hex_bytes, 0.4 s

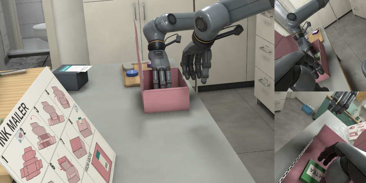R 64 508 1402, -1 100 -2, 5 -2 -100, 65, tips 17 6 124, 27 87 125, 6 87 124, -16 87 121. L 165 405 1189, 0 100 0, 31 0 -95, 31, tips 17 -23 124, 26 -71 124, 6 -71 124, -15 -71 121. Base. Camera 1321, -2 35 94, 100 7 0

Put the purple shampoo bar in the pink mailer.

80E7E5497800800800534800800800800800800800800800800800800800800800800800800ACF800800800800800800800800800800800800800800800
